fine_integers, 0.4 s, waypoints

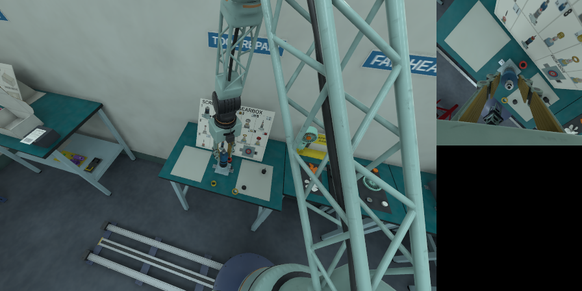R 535 351 141, 0 0 -100, 66 -75 0, 55. Camera 51 232 864, 58 18 -79, 29 -96 0
53485,35114,14087,-29393,-11088,15,5500

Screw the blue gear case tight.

53501,35109,14089,-24254,-19967,18,5505
